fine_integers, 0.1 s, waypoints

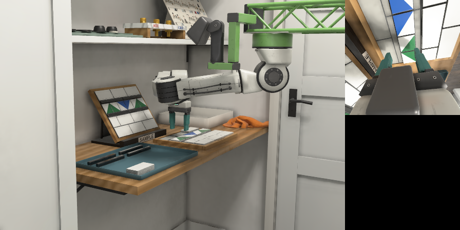R 814 -122 72, 1 0 -100, -100 -7 -1, 63. Base. Camera -282 1457 438, 58 -80 -16, -81 -58 1
81408,-12250,7222,-22950,21389,-115,6287,0,0,0

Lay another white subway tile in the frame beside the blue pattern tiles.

79579,-6929,7183,-22953,21389,64,6287,-40,34,-4
